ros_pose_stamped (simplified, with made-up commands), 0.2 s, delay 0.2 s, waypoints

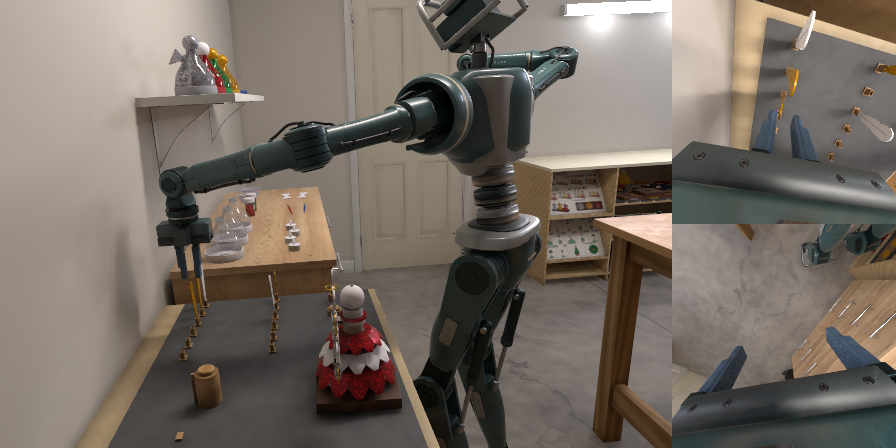R 249 -397 1186, 0 0 -100, 0 100 0, 110. L 417 653 940, 0 0 -100, -71 -71 0, 20. Base. Camera -484 1193 1306, 63 -73 -26, -77 -64 -5
right_pose: {position: {x: 0.2491, y: -0.3970, z: 1.1860}, orientation: {x: 0.001, y: 1.000, z: 0.000, w: 0.000}}
right_gripper: {position: 0.1100}
left_pose: {position: {x: 0.4169, y: 0.6528, z: 0.9401}, orientation: {x: 0.923, y: -0.384, z: 0.001, w: 0.002}}
left_gripper: {position: 0.0199}
base: {forward: 0.0000, left: 0.0000, turn_left: 0.000}

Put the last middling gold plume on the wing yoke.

right_pose: {position: {x: 0.2483, y: -0.3972, z: 1.1856}, orientation: {x: 0.001, y: 1.000, z: 0.000, w: 0.000}}
left_pose: {position: {x: 0.4154, y: 0.6547, z: 0.9403}, orientation: {x: 0.923, y: -0.384, z: 0.001, w: -0.003}}
base: {forward: 0.0001, left: -0.0001, turn_left: 0.000}
